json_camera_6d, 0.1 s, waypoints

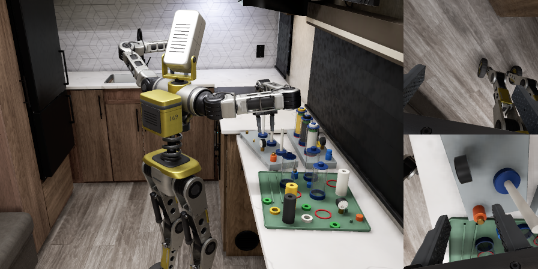R 309 -25 1884, 8 98 16, 97 -11 21, 53. L -128 -306 2243, 1 93 38, 68 27 -69, 110. Base. Camera 862, -1 -93 -38
{"right": {"position": [0.309, -0.025, 1.884], "rotation": [-0.226, -0.137, 0.964, 0.971, -0.109, 0.212], "gripper": 0.053}, "left": {"position": [-0.128, -0.306, 2.243], "rotation": [0.737, -0.266, 0.621, 0.675, 0.270, -0.686], "gripper": 0.110}, "base": [0.000, 0.000, 0.000]}

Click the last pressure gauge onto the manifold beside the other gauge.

{"right": {"position": [0.328, -0.009, 1.793], "rotation": [-0.227, -0.126, 0.966, 0.971, -0.110, 0.214], "gripper": 0.053}, "left": {"position": [-0.128, -0.306, 2.242], "rotation": [0.737, -0.267, 0.620, 0.675, 0.271, -0.686], "gripper": 0.110}, "base": [0.000, 0.000, 0.000]}
